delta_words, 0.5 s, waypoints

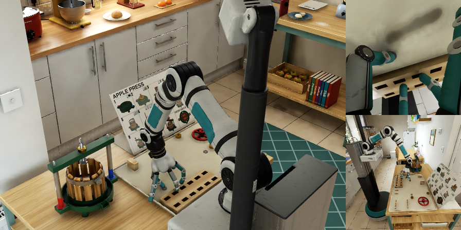R -8 1215 1441, 31 94 -14, 86 -34 -37, 66, tips 0 -39 143, 113 -37 129, 24 34 144, -24 34 144, -113 -37 129. Base. Camera 1251, 0 52 85, 100 0 0

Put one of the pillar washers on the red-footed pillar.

R left 20 down 2 away 14 tipaway 0 open 7t500491503i500500500m501500500r500500500l501500501 B500500500
